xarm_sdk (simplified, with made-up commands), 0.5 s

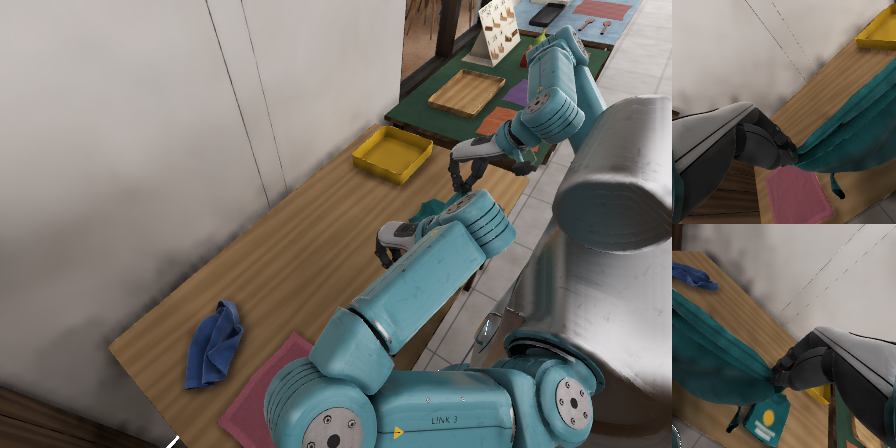R 318 -103 1199, 0 0 -100, 100 -1 0, 0, tips 16 40 125, 22 52 126, 4 49 125. L 321 154 1198, 0 0 -100, -100 1 0, 0, tips 15 -37 126, 21 -50 126, 5 -51 125. Base. Camera 163 478 1719, 45 -49 -75, -78 -62 -7
right.set_servo_cartesian([318.1, -102.5, 1199.5, 179.9, 0.0, 89.5])
right.set_gripper_position(0)
right.move_thumb(15.6, 40.5, 125.5)
right.move_index(22.0, 52.3, 126.2)
right.move_middle(4.0, 49.3, 125.4)
left.set_servo_cartesian([320.6, 153.7, 1198.0, -179.8, 0.3, -90.7])
left.set_gripper_position(0)
left.move_thumb(15.2, -37.2, 125.7)
left.move_index(21.1, -50.3, 125.6)
left.move_middle(5.2, -50.6, 125.3)
base.move(0.0, 0.0, 0.0)

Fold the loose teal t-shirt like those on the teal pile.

right.set_servo_cartesian([346.1, -102.9, 1182.4, 179.9, 0.0, 89.5])
right.move_thumb(19.1, 72.9, 110.7)
right.move_index(18.4, 30.8, 116.1)
right.move_middle(4.9, 40.1, 120.5)
left.set_servo_cartesian([348.5, 153.4, 1181.5, -179.8, 0.3, -90.7])
left.move_thumb(19.2, -71.2, 109.9)
left.move_index(18.8, -29.1, 115.5)
left.move_middle(5.0, -40.6, 119.8)
base.move(0.0, -0.1, 0.0)
